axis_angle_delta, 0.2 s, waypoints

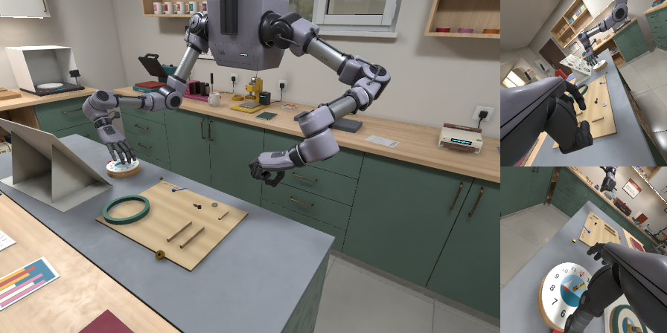R 496 -259 948, -1 1 -100, 0 100 1, 96, tips 15 -34 110, 28 126 110, 5 127 111, -18 127 107, -44 121 87. L 379 381 1023, 14 -31 -94, -40 85 -34, 10, tips 15 -29 108, 22 -64 109, 5 -44 74, -11 -40 66, -27 -38 59. Base. Camera 976 811 1453, -70 -55 -46, -63 78 2

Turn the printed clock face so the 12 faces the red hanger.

right position: 0.0 0.2 -2.0; rotation: 0.97 -0.25 -0.04 0.2; thumb: 0.0 0.0 0.0; index: 0.0 0.0 0.0; middle: 0.0 0.0 0.0; ring: 0.0 0.1 -0.1; little: 0.0 0.0 0.0
left position: 0.0 -0.1 0.0; rotation: -0.24 -0.75 -0.61 0.3; gripper: 0.9; thumb: 0.0 0.0 0.0; index: 0.0 0.2 -0.1; middle: 0.0 0.0 0.0; ring: 0.0 0.1 0.0; little: 0.0 0.0 0.0
base: 0.0 0.0 0.0
